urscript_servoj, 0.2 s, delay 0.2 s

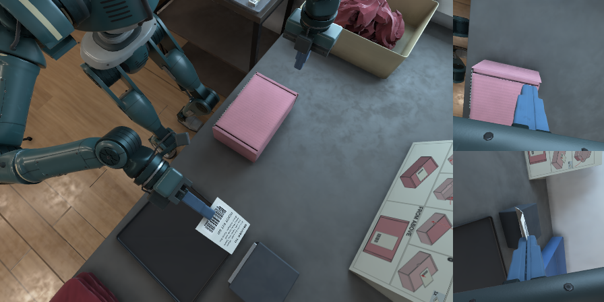R joints 49 61 -45 113 -145 58 -45, 592 -303 170, 87 4 -49, 49 4 87, 0. L joints 114 23 -115 74 115 -82 -43, 547 137 165, 0 0 -100, 100 4 0, 0. Torso joints 321. Base. Camera 665 -313 652, -24 27 -93, 80 60 -3
servoj([0.8603, 1.0642, -0.7777, 1.9672, -2.5322, 1.0139, -0.7782]) # right
rq_move(255) # right
servoj([1.9818, 0.4006, -2.0080, 1.2918, 2.0078, -1.4312, -0.7491]) # left
rq_move(255) # left
set_torso([0.321])
set_base([0.000, 0.000, 0.0000])

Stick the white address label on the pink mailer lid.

servoj([1.0263, 0.9294, -0.8535, 2.0681, -2.3865, 1.2865, -0.7985]) # right
servoj([1.9818, 0.3971, -2.0067, 1.2903, 2.0083, -1.4320, -0.7467]) # left
